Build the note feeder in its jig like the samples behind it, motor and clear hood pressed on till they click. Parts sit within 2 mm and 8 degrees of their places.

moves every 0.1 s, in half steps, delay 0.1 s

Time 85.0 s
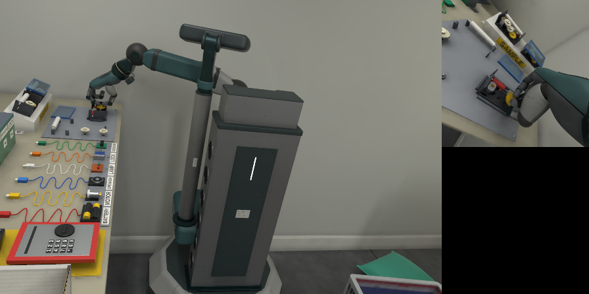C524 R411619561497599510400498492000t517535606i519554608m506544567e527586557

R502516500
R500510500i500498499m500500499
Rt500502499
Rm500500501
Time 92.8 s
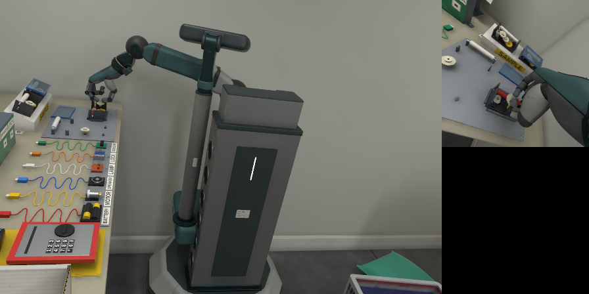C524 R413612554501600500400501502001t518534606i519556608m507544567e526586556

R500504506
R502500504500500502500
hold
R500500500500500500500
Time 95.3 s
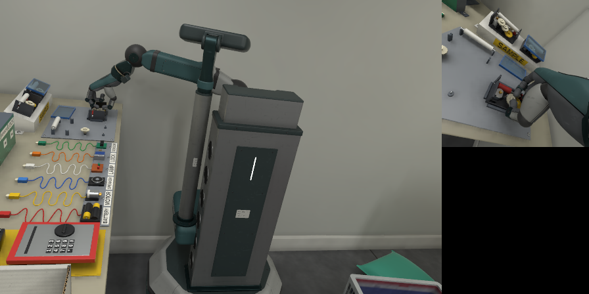C524 R412620557501600498400502506002t518533606i519557608m507544567e527586556

Rm500500505
Rt500501500i499502500m500500506
hold
hold
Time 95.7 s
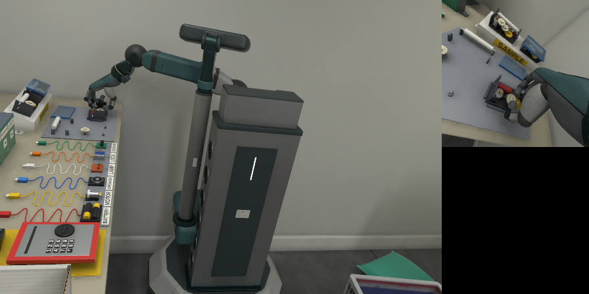C524 R412620557501600498400502506008t518530606i518563608m507543572e527586556

R500484500
R500468494500498500500i500501500m500500501
R499470466500492500500
R501480434500484500500
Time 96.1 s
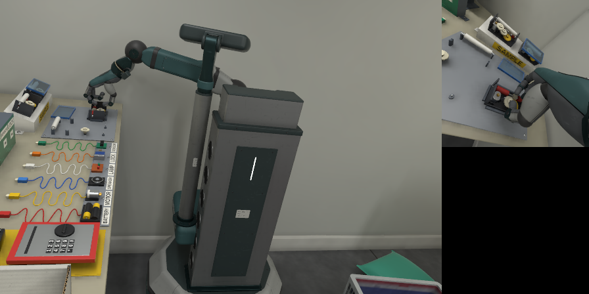C524 R412616555501600498400502505008t518530606i518564608m507543574e526586556

R500490412502478502500
R500496404500476502500
R500500398500476500500
R500502398500478500500
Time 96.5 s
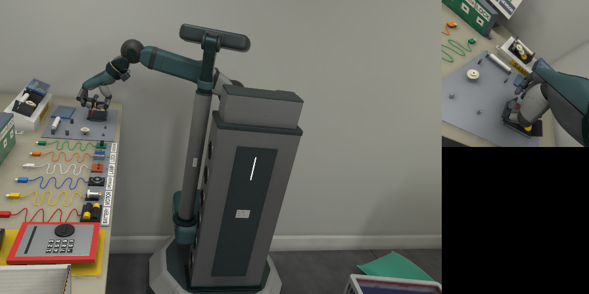C524 R412614537501600500401501489008t518530606i518564608m507543574e525586555

R500504400500478502500
R502506408500480502500
R501512432500486500500
R501516460500492500500
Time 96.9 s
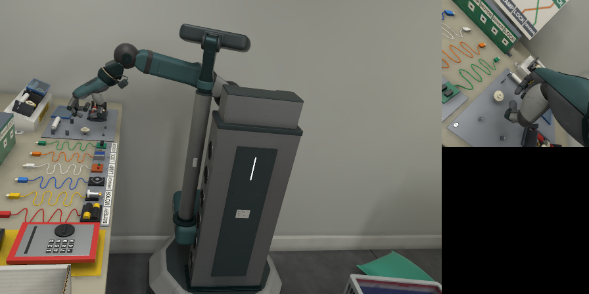C524 R412615518500600500403501474008t518530606i518564608m507543574e521587552

R502510480
R502504490
hold
hold
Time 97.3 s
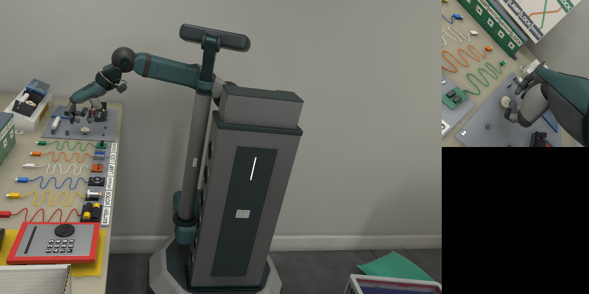C524 R412617515501600500404501472008t518530606i518564608m507543574e520587551

hold
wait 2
R502510500
R504520500
R502522498
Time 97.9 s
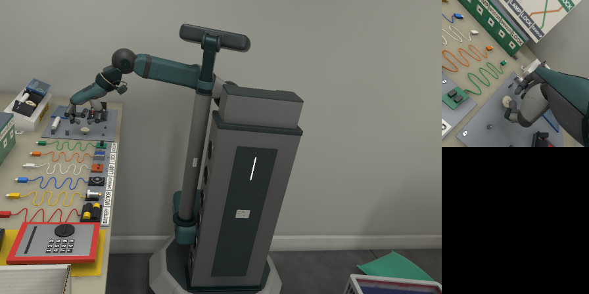C524 R412618515500600500404500472008t518530606i518564608m507543574e521587551

R502520498
R500512500
hold
R500500500
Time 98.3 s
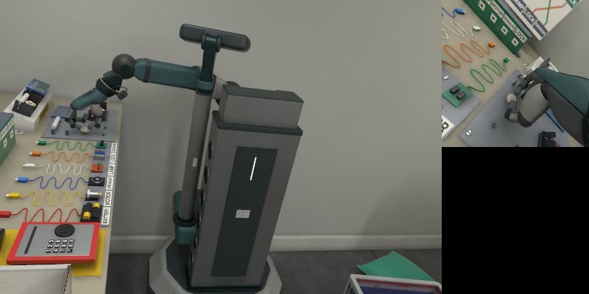C524 R412622514501600500404501471008t518530606i518564608m507543574e522587551

Rt500505500i500495500
hold
Ri501495500
Ri501495500
Rt500501500i501495500
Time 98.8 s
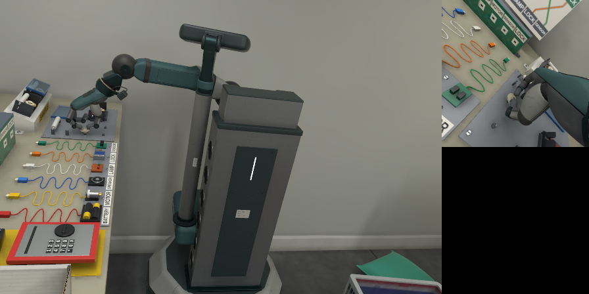C524 R412622514500600500404500471002t518534606i518560608m507543574e522587551

Rt500497500i500499500
R500500500500500500500t500500498i500499498m500500499
Rm500500497
Rt500503499i500497499
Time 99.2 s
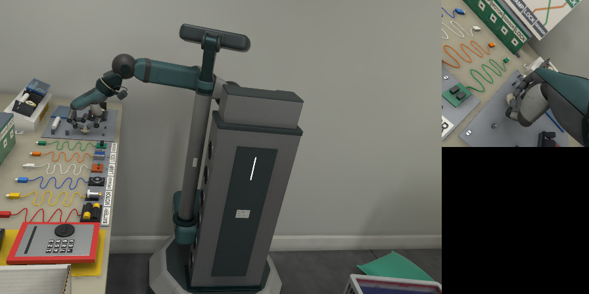C524 R412622514500600500404500472001t518533606i519557608m507543574e522587551

Rm500500497
Rm500500497
Rm500500497
Rm500500497
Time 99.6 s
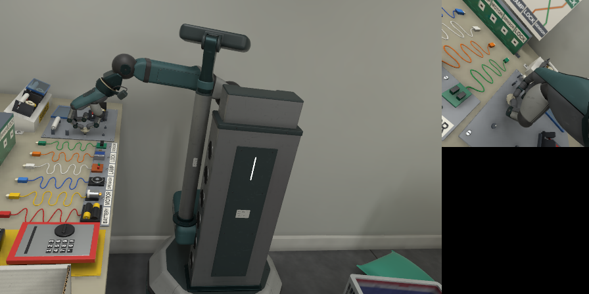C524 R412622514500600500404500472001t517534606i519556608m507543570e522587551

R500500500
R500488500
R500472502
R500456518500504500500
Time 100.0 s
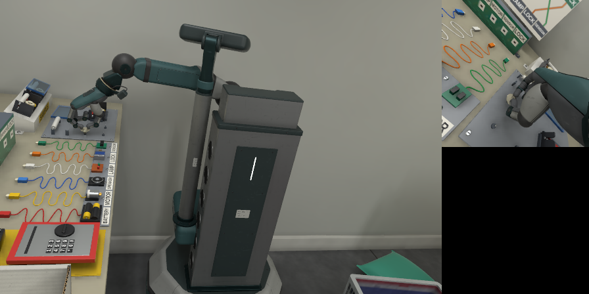C524 R412621514501600500404500471001t518534606i519556608m507543567e522587551

R501450536500508500500
R501466564500514500500
R502486586500518500500
R502498598500520500500
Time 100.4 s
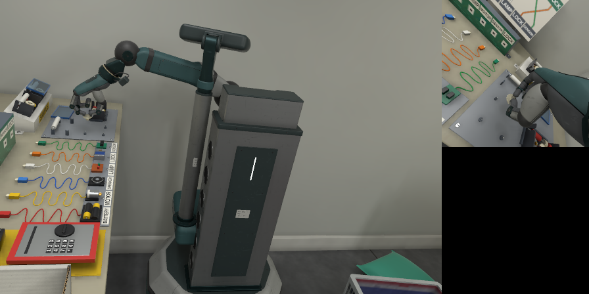C524 R412612522500600500403500477001t518534606i519556608m507543567e522587552

R502500598500520500500
R502500596500520500500
R500500590502520500500
R499502570502514500500
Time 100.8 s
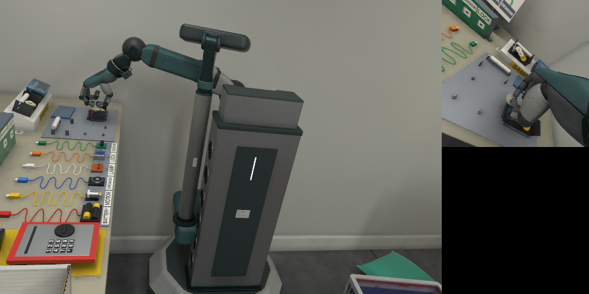C524 R413612542500600499400500492001t518534606i519556608m507543567e526586555

R501506546502508500500
R500504526
R500500512500502500500
R500500504
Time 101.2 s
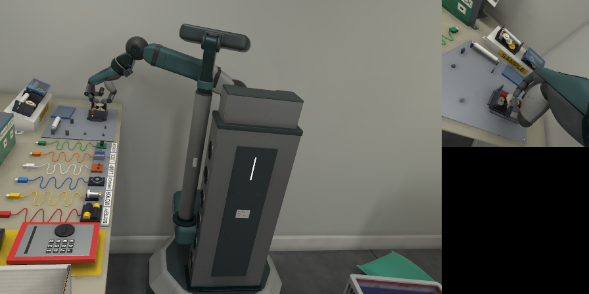C524 R413612552500600500400500500001t518534606i519556608m507543567e527586556

hold
hold
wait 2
R500502502500500502500
R500506502500500504500
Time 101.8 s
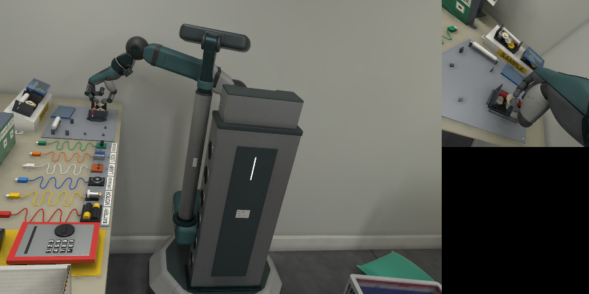C524 R413612552500600500400500500001t518534606i519556608m507543567e527586556

R502508502500500504500
R502508500500500504500
R500510500
R500514500
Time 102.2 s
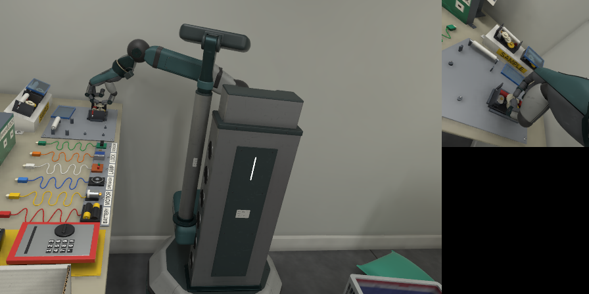C524 R413614553498600500400498500001t518534606i519556608m507543567e529586556

R500516500
R502516500t500503499i500497499m500501499
R500512500
hold
